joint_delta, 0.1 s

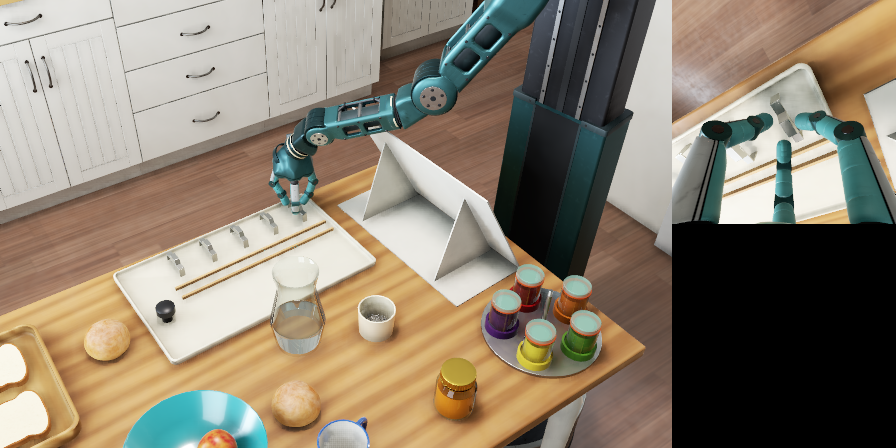R joints 55 25 45 -17 -32 -155, 342 -401 43, 0 0 -100, -36 93 0, 29, tips 0 -23 153, 20 12 152, -20 12 152. Torso joints 807. Base. Camera 1231 662 1155, -53 -55 -65, -72 69 0

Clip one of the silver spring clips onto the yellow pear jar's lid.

R500501498499502501494t500505500i497498500m503499500 B500500500
